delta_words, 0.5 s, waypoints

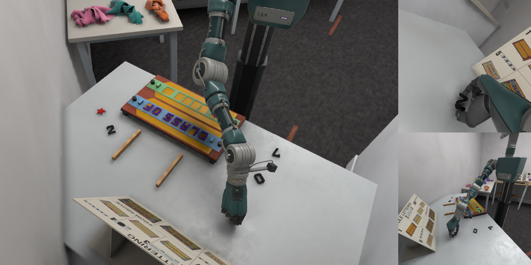R 176 902 354, 0 100 0, -4 0 -100, 23, tips 15 21 124, 15 73 125, 7 44 65, -10 41 57, -21 41 52. Base. Camera 886, 5 79 61, 100 -6 0

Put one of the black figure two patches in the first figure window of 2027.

R left 5 up 62 away 20 ccw 10 close 15t502511498i501490498m500501498r499501499l500501498
